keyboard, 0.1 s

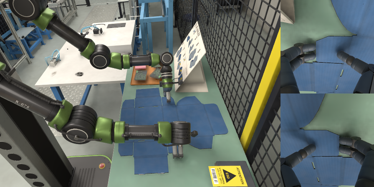R 84 786 539, 0 100 8, 0 8 -100, 49, tips 0 -33 129, 12 32 130, -12 32 130. L 82 787 867, 0 100 -2, 0 -2 -100, 44, tips 0 29 128, 12 -32 131, -12 -32 131. Base. Camera 788, -6 64 77, 100 10 0

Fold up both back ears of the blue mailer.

R> d1 r8 w1 i1 x1 L> r9 s1 k1 z6 thumb 0 2 0
